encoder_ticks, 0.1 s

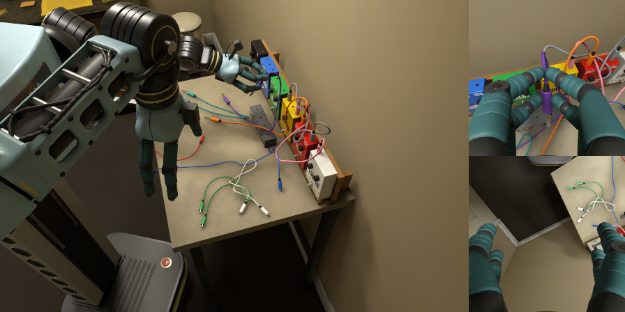R joints 123 21 -92 92 121 -98 -18, 410 -31 445, 0 0 -100, 0 100 0, 112, tips 19 -66 131, 19 66 131, -19 66 131, -19 -66 131. L joints -30 35 27 131 20 -51 116, 465 452 229, 84 25 -49, 27 -96 -3, 0, tips 18 5 132, 19 -10 132, -19 -12 131, -19 12 130. Torso joints 757. Base. Camera 604 -349 888, -17 60 -78, 97 23 -4
3445,2289,996,3092,3425,930,1845,112,19,-66,131,19,66,131,-19,66,131,-19,-66,131,1702,2449,2360,3538,2272,1466,3365,0,18,5,132,19,-10,132,-19,-12,131,-19,12,130,757,0,0,2048

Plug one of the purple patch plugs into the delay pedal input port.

3445,2289,996,3092,3424,930,1845,112,19,-66,131,19,66,131,-19,66,131,-19,-66,131,1720,2381,2350,3426,2190,1721,3332,0,18,-13,122,19,16,118,-19,9,120,-19,-8,120,757,0,0,2048
